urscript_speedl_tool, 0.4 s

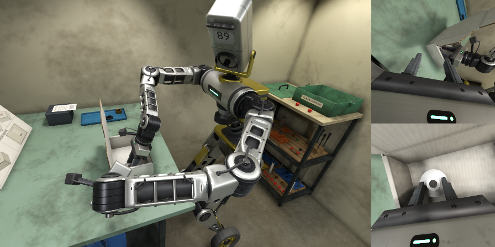R -192 572 579, -41 90 -17, -37 0 93, 42. L -187 451 389, -29 64 71, 41 -59 70, 56. Base. Camera 599, 4 52 85, 100 -7 0

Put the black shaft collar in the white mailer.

speedl(in_tool([0.036, 0.001, -0.075, 0.00, 0.00, 0.00]), a=5) # right
rq_move(157) # right
speedl(in_tool([0.000, 0.000, 0.000, 0.00, 0.00, 0.00]), a=5) # left
rq_move(125) # left
set_base([0.000, 0.000, 0.000])
